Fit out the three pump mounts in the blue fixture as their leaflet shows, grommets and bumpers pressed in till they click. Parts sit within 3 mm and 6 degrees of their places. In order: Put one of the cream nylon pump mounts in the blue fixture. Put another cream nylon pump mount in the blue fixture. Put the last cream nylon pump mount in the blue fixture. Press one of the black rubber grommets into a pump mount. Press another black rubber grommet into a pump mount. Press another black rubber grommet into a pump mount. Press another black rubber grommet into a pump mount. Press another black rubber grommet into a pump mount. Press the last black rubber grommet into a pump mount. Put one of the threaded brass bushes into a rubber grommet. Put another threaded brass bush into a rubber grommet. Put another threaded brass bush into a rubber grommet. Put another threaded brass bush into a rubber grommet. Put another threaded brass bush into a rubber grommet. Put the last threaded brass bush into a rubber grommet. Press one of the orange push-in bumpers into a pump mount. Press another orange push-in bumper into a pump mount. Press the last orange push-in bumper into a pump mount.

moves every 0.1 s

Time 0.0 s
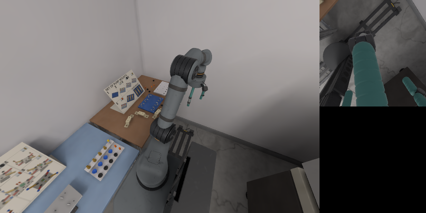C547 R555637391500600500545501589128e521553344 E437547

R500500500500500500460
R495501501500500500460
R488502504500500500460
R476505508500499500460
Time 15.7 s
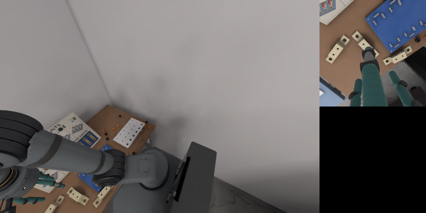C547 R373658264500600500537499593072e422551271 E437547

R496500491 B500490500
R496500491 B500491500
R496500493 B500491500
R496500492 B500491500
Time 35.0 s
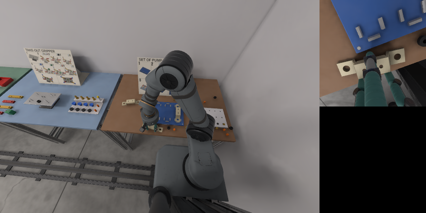C556 R485680322500600500596500528050e508553311 E505556

R500500500500500500490
R500500500500500500490
hold
hold
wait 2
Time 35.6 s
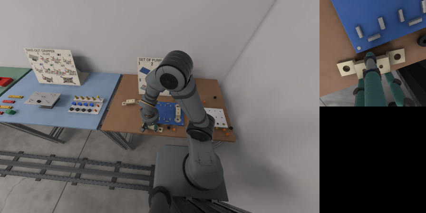C556 R485680322500600500596500529049e508553311 E505556

R500492500
R501484501500502500500
R505479506500508500500
R510480512500515500500
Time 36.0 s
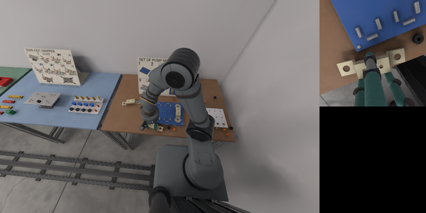C556 R485674323500600500597500524049e513550309 E505556

R514487517500520500500
R515495520500523500500
R516498521500524500500
R516498520500524500500
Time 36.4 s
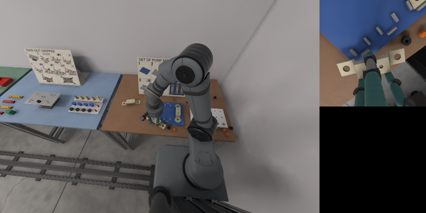C556 R492670331500600500600500491049e520548312 E505556

R517498520501524500500
R516498520501524499500
R516498520500524499500
R516499520500524500500
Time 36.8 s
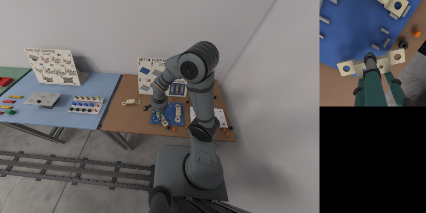C556 R498670338500600500592500460049e525548315 E505556

R517499520501524500500
R517498520501524500500
R516498520500524500500
R516498519500523500500
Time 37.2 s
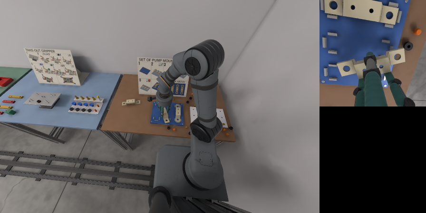C556 R506669348500600500568500427049e529549319 E505556

R515498519500523499500
R515499518500521499500
R510505513501514500500
R505510506501508500500
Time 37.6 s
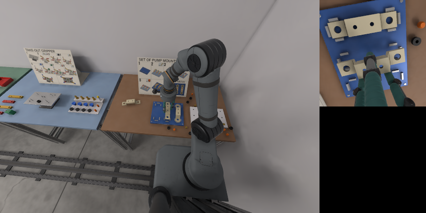C556 R512669355500600499544500410049e532550323 E505556

R501507501
R500502500
hold
hold
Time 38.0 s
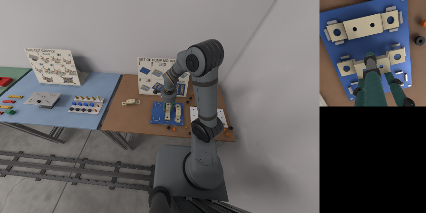C556 R512671355500600500542500409049e531551324 E505556

R499504499
R499507499
R499509499
R500508500
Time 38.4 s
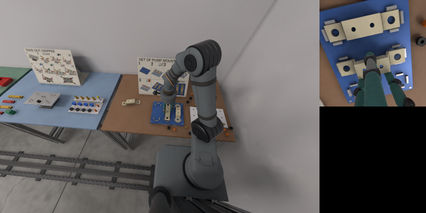C556 R512674355500600500542500409049e530552326 E505556

R500507500
R500506500500500500521
hold
R500501500
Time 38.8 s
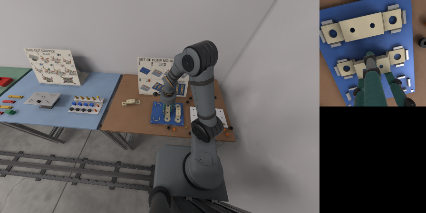C556 R512676355500600500542500409053e529553327 E505556

hold
hold
hold
hold
hold
